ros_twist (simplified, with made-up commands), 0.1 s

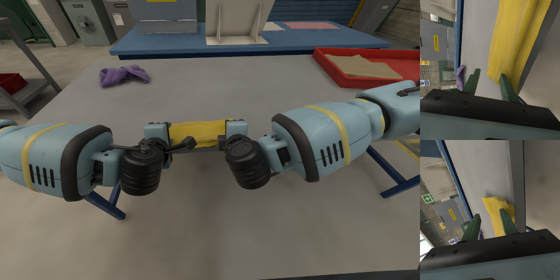R 570 -82 37, 89 1 -45, -45 -1 -89, 42. L 569 110 37, 89 -2 -45, -45 0 -89, 43. Base. Head -3 48. Camera 231 -4 375, 67 -3 -74, -5 -100 0

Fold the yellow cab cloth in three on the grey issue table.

right_twist: {linear: {x: -0.037, y: -0.001, z: 0.000}, angular: {x: 0.00, y: 0.00, z: 0.00}}
right_gripper: {position: 0.044}
left_twist: {linear: {x: -0.049, y: -0.003, z: 0.001}, angular: {x: 0.00, y: 0.00, z: 0.00}}
left_gripper: {position: 0.044}
cmd_vel: {linear: {x: 0.000, y: 0.000}, angular: {z: 0.00}}
head: {pan: 0.00, tilt: 0.00}
